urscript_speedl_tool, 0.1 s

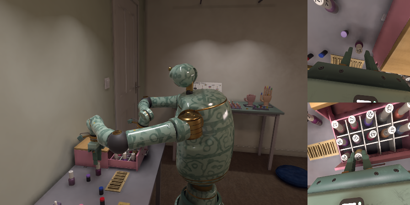R -103 549 1140, -31 95 5, 17 0 99, 20. L -297 570 1012, 0 100 0, 17 0 99, 37. Base. Camera 661, 0 23 97, 100 -1 0

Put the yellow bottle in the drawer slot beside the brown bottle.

speedl(in_tool([-0.022, -0.001, 0.066, -0.02, -0.02, -0.01]), a=5) # right
rq_move(255) # right
speedl(in_tool([-0.003, -0.001, 0.061, 0.00, 0.00, 0.00]), a=5) # left
rq_move(170) # left
set_base([0.000, 0.000, 0.00])
